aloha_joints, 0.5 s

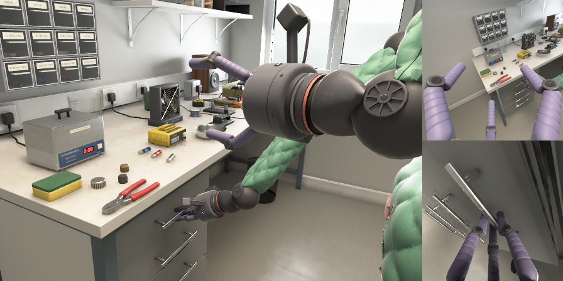R joints -13 70 58 23 37 -37 49, 730 50 23, 87 0 -50, 50 0 87, 19. L joints 56 -8 19 123 92 72 42, 440 391 480, 92 -38 -7, -36 -90 25, 102. Torso joints 179. Camera 229 801 559, 45 -84 -31, -88 -48 2
[0.976, -0.135, 0.336, 2.148, 1.599, 1.259, 0.731, 1.00, -0.226, 1.223, 1.020, 0.398, 0.639, -0.651, 0.847, 0.19, 0.179]

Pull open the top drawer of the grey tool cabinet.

[0.978, -0.136, 0.336, 2.150, 1.598, 1.261, 0.730, 1.00, -0.290, 0.950, 1.374, 0.536, 0.585, -0.845, 1.002, 0.00, 0.179]
